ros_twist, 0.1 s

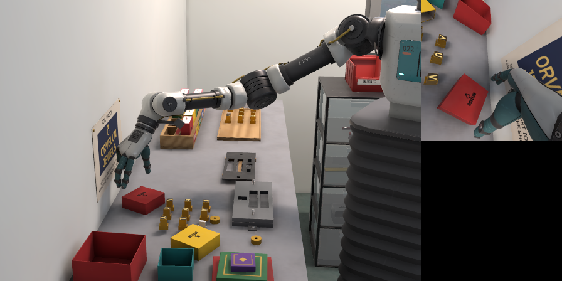R 475 -654 86, 0 -10 -99, 100 3 0, 96, tips 15 -12 123, 24 106 124, 7 106 125, -10 40 66, -21 39 59. Base. Camera 1590 380 738, -78 -53 -34, -57 82 0

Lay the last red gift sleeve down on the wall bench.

twist: {linear: {x: -0.007, y: 0.002, z: -0.091}, angular: {x: 0.01, y: 0.00, z: 0.04}}
gripper: {position: 0.096}
thumb: {thumb_x: 0.000, thumb_y: 0.000, thumb_z: 0.000}
index: {index_x: 0.000, index_y: 0.000, index_z: 0.000}
middle: {middle_x: 0.000, middle_y: 0.000, middle_z: 0.000}
ring: {ring_x: 0.000, ring_y: 0.000, ring_z: 0.000}
little: {little_x: 0.000, little_y: 0.000, little_z: 0.000}
cmd_vel: {linear: {x: 0.000, y: 0.000}, angular: {z: 0.00}}
